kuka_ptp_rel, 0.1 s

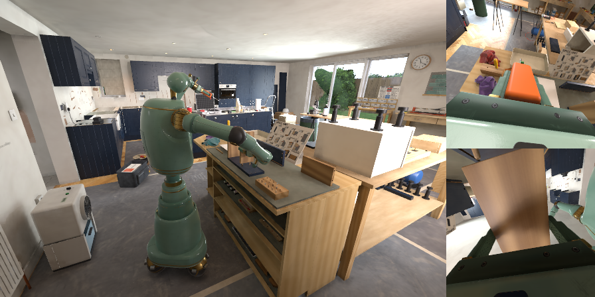R joints 85 54 -117 75 -139 -83 75, 487 -214 1019, 4 100 -2, -100 4 0, 104. L joints 55 78 3 108 109 -103 47, 468 490 1357, 87 0 -49, -2 -100 -2, 42. Torso joints 364. Base. Camera -184 -1251 1431, 40 86 -32, 90 -43 -1

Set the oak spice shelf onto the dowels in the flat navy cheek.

R: PTP_REL {A1 -0.56, A2 -0.37, A3 0.26, A4 -0.49, A5 0.61, A6 -0.50, A7 0.18}
R: GRIP(93.2)
L: PTP_REL {A1 0.06, A2 -0.02, A3 -0.07, A4 -0.02, A5 -0.02, A6 0.00, A7 -0.01}
L: GRIP(31.8)
